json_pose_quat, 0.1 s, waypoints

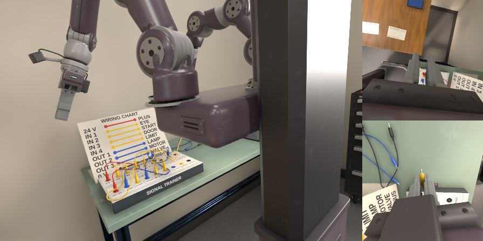R 436 -148 972, 12 -21 -97, -99 -15 -9, 11. L 303 407 1178, 0 43 -91, 100 1 0, 18. Base. Camera -330 429 1240, 82 -54 -22, -57 -81 -12
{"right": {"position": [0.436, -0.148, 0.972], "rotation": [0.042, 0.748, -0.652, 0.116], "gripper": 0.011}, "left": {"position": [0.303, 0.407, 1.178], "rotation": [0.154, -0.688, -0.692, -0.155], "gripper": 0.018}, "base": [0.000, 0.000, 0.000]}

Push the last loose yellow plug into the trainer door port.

{"right": {"position": [0.407, -0.131, 0.981], "rotation": [-0.052, 0.735, -0.676, 0.019], "gripper": 0.000}, "left": {"rotation": [0.153, -0.691, -0.689, -0.156]}, "base": [0.000, 0.001, 0.000]}
